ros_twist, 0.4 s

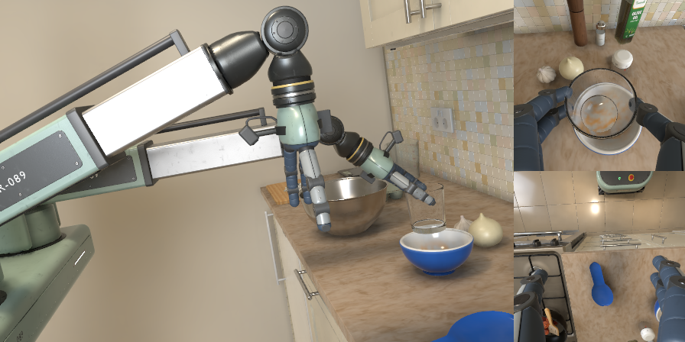R 601 -242 269, 0 0 -100, 0 100 0, 126, tips 0 -75 146, 12 74 147, -12 74 147. L 899 72 165, 72 -13 -68, -18 -98 0, 70, tips 0 46 145, 12 -41 146, -12 -41 146. Camera 479 -916 451, 8 98 -17, 98 -11 -17

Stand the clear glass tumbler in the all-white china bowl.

right_twist: {linear: {x: 0.000, y: -0.001, z: 0.000}, angular: {x: 0.00, y: 0.00, z: 0.00}}
right_gripper: {position: 0.126}
right_thumb: {thumb_x: 0.000, thumb_y: 0.000, thumb_z: 0.000}
right_index: {index_x: 0.000, index_y: 0.000, index_z: 0.000}
right_middle: {middle_x: 0.000, middle_y: 0.000, middle_z: 0.000}
left_twist: {linear: {x: 0.006, y: -0.023, z: 0.000}, angular: {x: -0.01, y: 0.01, z: 0.04}}
left_gripper: {position: 0.055}
left_thumb: {thumb_x: 0.000, thumb_y: 0.000, thumb_z: 0.000}
left_index: {index_x: 0.000, index_y: 0.000, index_z: 0.000}
left_middle: {middle_x: 0.000, middle_y: 0.000, middle_z: 0.000}
